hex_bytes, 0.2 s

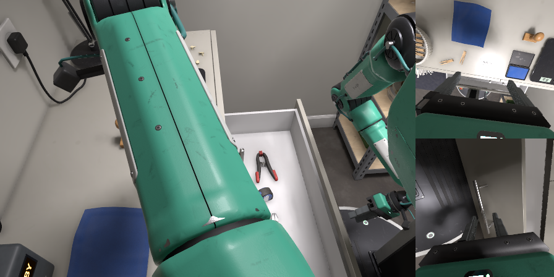R 462 1001 431, -70 72 -3, -72 -70 1, 37. L -91 359 295, 0 100 0, -4 0 100, 110. Camera 1117, -4 78 63, 100 6 0

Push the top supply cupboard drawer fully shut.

8197B79747D48127A6B3B800800800800800800000
